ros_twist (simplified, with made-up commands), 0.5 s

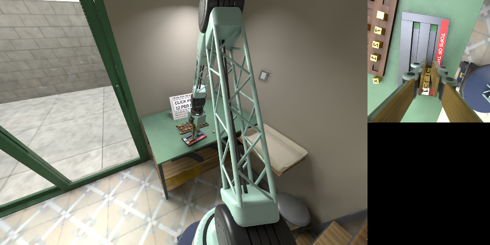R 655 -245 59, -1 0 -100, -99 -13 1, 13. Base. Camera 56 171 804, 68 -35 -64, -46 -89 0

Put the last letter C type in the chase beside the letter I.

twist: {linear: {x: -0.001, y: 0.005, z: -0.019}, angular: {x: 0.00, y: 0.00, z: 0.00}}
gripper: {position: 0.023}
cmd_vel: {linear: {x: 0.000, y: 0.000}, angular: {z: 0.000}}
